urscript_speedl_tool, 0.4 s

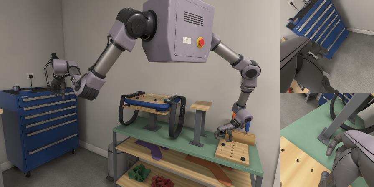R 587 498 1001, -4 100 -1, -87 -2 50, 22, tips 15 21 108, 23 72 110, 5 44 74, -11 40 66, -27 37 59. L -514 198 994, 0 100 0, 56 0 -83, 96, tips 15 12 123, 26 -105 124, 5 -106 125, -16 -106 122, -40 -102 103. Base. Camera 1263, 0 17 99, 100 -2 0

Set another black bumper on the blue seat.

speedl(in_tool([-0.062, -0.033, 0.057, 0.04, -0.05, 0.03]), a=5) # right
rq_move(196) # right
set_thumb([0.000, 0.000, 0.000]) # right
set_index([0.000, 0.000, 0.000]) # right
set_middle([0.000, 0.000, 0.000]) # right
set_ring([0.000, 0.000, 0.000]) # right
set_little([0.000, 0.000, 0.000]) # right
speedl(in_tool([0.000, 0.000, 0.000, 0.00, 0.00, 0.00]), a=5) # left
rq_move(0) # left
set_thumb([0.000, 0.000, 0.000]) # left
set_index([0.000, 0.000, 0.000]) # left
set_middle([0.000, 0.000, 0.000]) # left
set_ring([0.000, 0.000, 0.000]) # left
set_little([0.000, 0.000, 0.000]) # left
set_base([0.000, 0.000, 0.000])
